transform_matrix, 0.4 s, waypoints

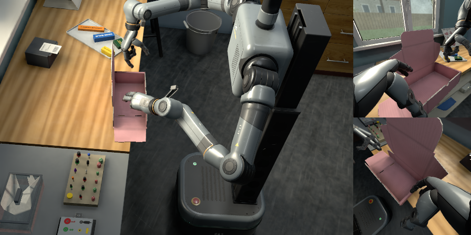R 490 -220 883, -57 14 -81, 77 42 -48, 49, tips 17 2 124, 28 91 125, 6 44 75, -13 40 67. L 465 44 877, 7 -56 -83, -96 19 -20, 96, tips 17 16 121, 29 -106 123, 6 -105 126, -12 -32 90. Base. Camera 446 1206 2095, -8 -67 -74, -99 -1 11
right matrix: -0.272 0.773 -0.573 0.490 0.899 0.416 0.135 -0.220 0.343 -0.478 -0.808 0.883; gripper: 0.049; thumb: 0.017 0.002 0.124; index: 0.028 0.091 0.125; middle: 0.006 0.044 0.075; ring: -0.013 0.040 0.067
left matrix: -0.268 -0.961 0.068 0.465 -0.808 0.186 -0.559 0.044 0.525 -0.204 -0.826 0.877; gripper: 0.096; thumb: 0.017 0.016 0.121; index: 0.029 -0.106 0.123; middle: 0.006 -0.105 0.126; ring: -0.012 -0.032 0.090
base: 0.000 0.000 0.000

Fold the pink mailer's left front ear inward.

right matrix: -0.545 0.714 -0.439 0.493 0.838 0.482 -0.257 -0.139 0.028 -0.508 -0.861 0.875; thumb: 0.016 0.002 0.124; index: 0.027 0.091 0.125; ring: -0.013 0.040 0.066
left matrix: -0.273 -0.955 0.114 0.463 -0.771 0.147 -0.620 0.066 0.575 -0.257 -0.777 0.875; index: 0.029 -0.106 0.124; middle: 0.006 -0.105 0.125; ring: -0.012 -0.032 0.089
